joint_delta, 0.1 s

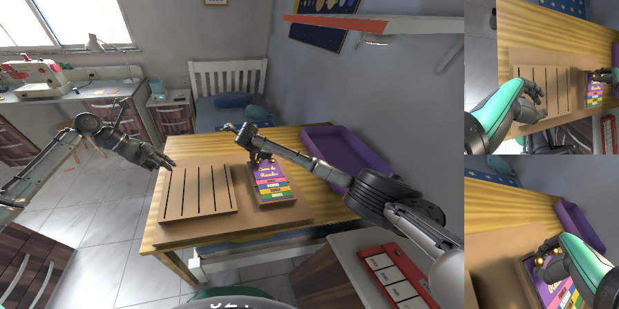R joints 60 22 -69 83 23 -100 97, 561 -124 85, 0 0 -100, 67 -74 0, 21, tips 14 27 124, 24 62 126, 6 63 125, -10 42 56, -22 42 51. L joints 31 50 -20 99 88 -87 67, 451 193 188, -38 -81 -45, -67 -9 73, 21, tips 11 -37 124, 21 -80 125, 4 -67 125, -10 -40 66, -22 -39 59. Torso joints 335. Base. Head -2 41. Camera 104 -3 557, 73 -2 -69, -3 -100 0

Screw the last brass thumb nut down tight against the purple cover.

R497523496530504530460503t500498500i500502500m500502500r500500500l500500500 L500500500501500500500500t500500500i499500500r500500500l500500501 B500500500
